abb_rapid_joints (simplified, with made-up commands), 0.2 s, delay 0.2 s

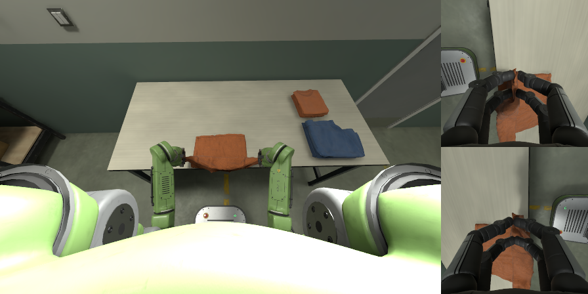R joints 7 -30 25 111 148 106 -40, 401 -230 124, 32 -1 -95, -95 1 -32, 0, tips 19 -8 144, 18 6 143, -18 4 142, -18 -5 142. L joints 5 -17 3 123 146 111 -41, 406 217 125, 32 0 -95, 95 -1 32, 0, tips 18 9 144, 18 -7 143, -18 -8 144, -18 8 143. Torso joints 840. Base. Head 0 63. Camera 94 0 867, 45 0 -89, 0 -100 0
T_ROB_R: MoveAbsJ [7.5,-29.9,25.0,111.4,148.3,106.4,-40.1], v10, fine, tool0;
T_ROB_R: g_MoveTo 0.0;
T_ROB_R: Set_thumb [19.2,-8.2,143.8];
T_ROB_R: Set_index [18.4,5.6,142.5];
T_ROB_R: Set_middle [-18.4,4.5,142.3];
T_ROB_R: Set_ring [-18.4,-4.8,142.2];
T_ROB_L: MoveAbsJ [4.7,-17.1,3.3,123.5,145.8,110.6,-41.0], v10, fine, tool0;
T_ROB_L: g_MoveTo 0.0;
T_ROB_L: Set_thumb [17.9,9.2,143.7];
T_ROB_L: Set_index [18.4,-6.7,143.0];
T_ROB_L: Set_middle [-18.4,-8.2,144.0];
T_ROB_L: Set_ring [-18.4,8.3,143.4];
Set_torso [840.3];
Set_base [0.0,0.0,0.0];
Set_head [-0.1,62.9];

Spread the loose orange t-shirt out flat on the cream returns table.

T_ROB_R: MoveAbsJ [7.1,-26.3,22.1,106.4,150.5,101.3,-37.6], v100, fine, tool0;
T_ROB_R: Set_thumb [18.7,17.6,127.7];
T_ROB_R: Set_index [18.4,-28.2,118.9];
T_ROB_R: Set_middle [-18.4,-28.4,118.8];
T_ROB_R: Set_ring [-18.4,27.9,119.1];
T_ROB_L: MoveAbsJ [4.4,-14.4,1.1,118.0,148.7,104.4,-37.9], v150, fine, tool0;
T_ROB_L: Set_thumb [18.6,-16.6,127.8];
T_ROB_L: Set_index [18.4,27.0,118.2];
T_ROB_L: Set_middle [-18.4,28.8,116.9];
T_ROB_L: Set_ring [-18.4,-28.3,117.5];
Set_base [-0.1,0.0,0.0];
